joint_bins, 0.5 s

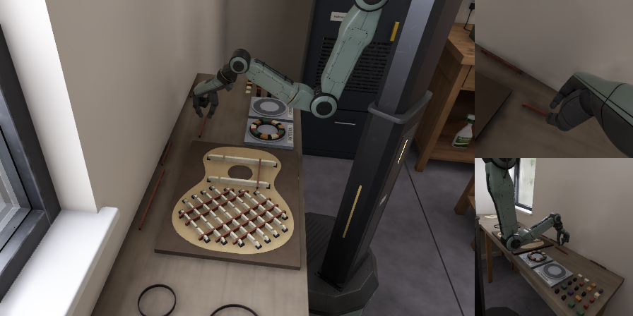R joints -35 4 114 -4 -82 6, 494 296 73, 0 0 -100, 88 47 0, 4, tips 19 40 149, 21 72 150, 8 53 89, -14 48 79. Torso joints 723. Base. Camera -423 1206 865, 50 -61 -61, -75 -66 5

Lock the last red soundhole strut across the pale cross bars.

134 129 114 132 140 123 7 128 128 128 128 128 128 128 128 128 128 128 128 128 128 128 128
